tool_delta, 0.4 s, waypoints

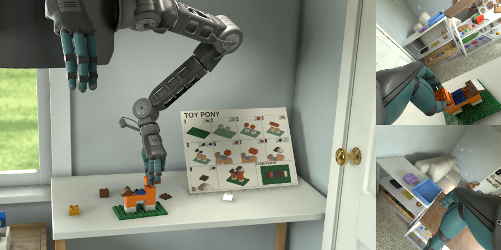R -178 180 958, 0 100 0, 41 0 -91, 96, tips 15 -12 123, 21 106 124, 4 106 125, -13 107 122. L -97 642 1704, -1 100 -1, -40 1 92, 25, tips 15 -25 124, 23 -65 126, 6 -66 125, -10 -43 55. Base. Camera 1535, 1 26 97, 100 -3 0

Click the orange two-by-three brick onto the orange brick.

R500500500 L499501508501501503485t505464485i497521492m499516493r500500500 B500500500
